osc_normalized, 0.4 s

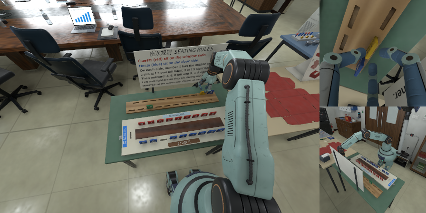R 613 -176 60, -2 0 -100, 100 9 -2, 28, tips 0 -22 147, 19 11 146, -19 11 147. Base. Camera 43 205 719, 55 -4 -83, -7 -100 0

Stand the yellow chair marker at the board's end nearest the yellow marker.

[0.001, 0.000, -0.143, 0.000, 0.000, 0.000, 0.77, 0.000, 0.043, 0.002, -0.027, -0.022, -0.001, 0.033, -0.023, -0.001, 0.000, 0.000, 0.000]
